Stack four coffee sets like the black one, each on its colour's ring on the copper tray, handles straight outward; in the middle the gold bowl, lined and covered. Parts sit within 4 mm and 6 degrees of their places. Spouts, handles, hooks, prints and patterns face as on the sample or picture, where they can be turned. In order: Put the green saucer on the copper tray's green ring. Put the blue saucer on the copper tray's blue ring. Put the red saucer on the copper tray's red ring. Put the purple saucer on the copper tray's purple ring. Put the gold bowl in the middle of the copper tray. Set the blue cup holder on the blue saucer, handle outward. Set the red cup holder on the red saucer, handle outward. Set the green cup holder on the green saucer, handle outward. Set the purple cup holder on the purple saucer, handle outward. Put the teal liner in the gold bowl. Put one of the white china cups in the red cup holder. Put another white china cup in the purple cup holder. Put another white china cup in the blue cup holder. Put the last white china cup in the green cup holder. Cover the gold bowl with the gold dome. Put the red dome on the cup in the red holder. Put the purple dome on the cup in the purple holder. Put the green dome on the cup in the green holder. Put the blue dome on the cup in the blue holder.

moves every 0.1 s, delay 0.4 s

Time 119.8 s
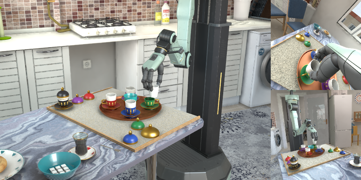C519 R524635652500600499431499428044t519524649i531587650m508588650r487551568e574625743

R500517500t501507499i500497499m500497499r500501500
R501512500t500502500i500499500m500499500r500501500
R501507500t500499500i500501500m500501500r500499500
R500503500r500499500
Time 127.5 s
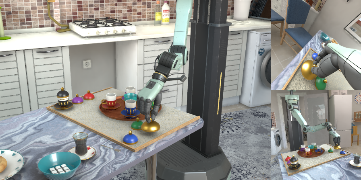C519 R520647580497600497432495427000t520542648i522570650m508552579r487549571e560606689

R495480516m500501499r500502499
R491478527501501500500
R488481538
R486486544
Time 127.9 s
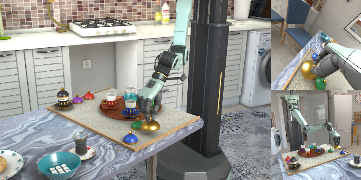C519 R519644581497600496432495427000t520542648i522570650m508553577r487550568e560606690

R485491546
R485493547
R485494547
R485495547
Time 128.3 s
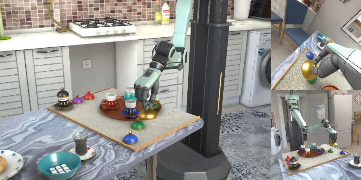C519 R515635594497600497431495428001t520542648i522570650m508554576r487552568e559612699

R485496548
R485497548
R485499548
R485500547
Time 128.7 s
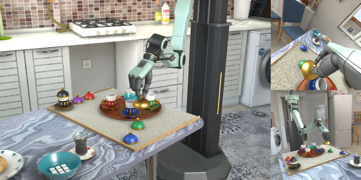C519 R509631614496600497431495428001t520542648i522570650m508554576r487552568e559618712

R485501545
R486504542
R490509532
R494513520
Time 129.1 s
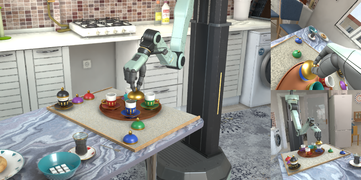C519 R502630635497600497431495428001t520542648i522570650m508554576r487552568e561622725

R497516509500500501500t502509498
R499517502t502507498i501493498
R500514500t500502499i500498499
R500509500t499500500i500501500
